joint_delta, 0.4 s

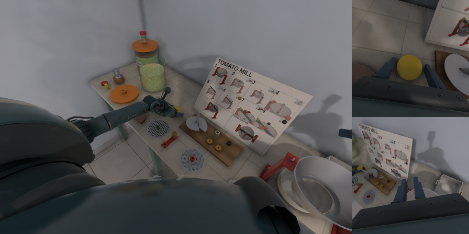R joints 35 70 -30 124 -117 63 24, 489 -274 303, 65 27 -71, 38 -93 0, 18. L joints 28 39 -41 74 -128 33 -6, 597 283 27, 66 -26 -71, -37 -93 0, 75. Torso joints 446. Base. Head 27 49. Camera 99 35 610, 59 29 -75, 45 -89 0

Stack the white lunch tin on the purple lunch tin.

L500501500500501500499495 B500500500
